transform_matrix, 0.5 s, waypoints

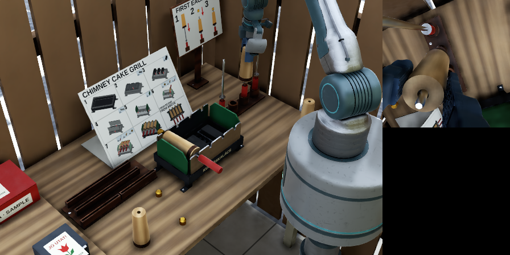R 435 -435 242, 2 -1 -100, -52 86 -2, 44. Base. Camera -3 1202 1325, 29 -70 -65, -92 -38 0
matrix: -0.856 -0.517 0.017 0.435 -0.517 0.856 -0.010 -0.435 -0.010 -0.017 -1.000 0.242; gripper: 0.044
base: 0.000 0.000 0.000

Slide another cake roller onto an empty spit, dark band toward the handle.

matrix: -0.856 -0.517 0.018 0.436 -0.517 0.856 -0.010 -0.435 -0.010 -0.018 -1.000 0.230; gripper: 0.056
